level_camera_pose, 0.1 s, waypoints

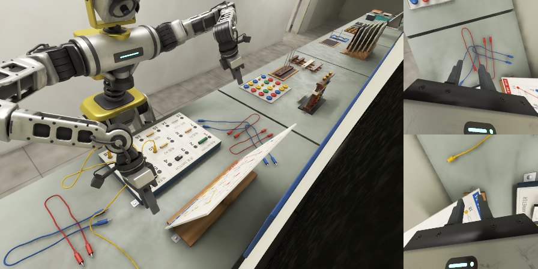R -80 544 298, 38 86 -33, -58 50 64, 32. L 195 410 819, 45 88 15, 31 0 -95, 37. Base. Camera 1470, 7 67 74, 99 -11 0
R480636324538586467442550564032 L549603455545588515531500405037 B500500500

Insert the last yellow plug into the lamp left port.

R480637321540584464433554550032 L549602455546587516531501405037
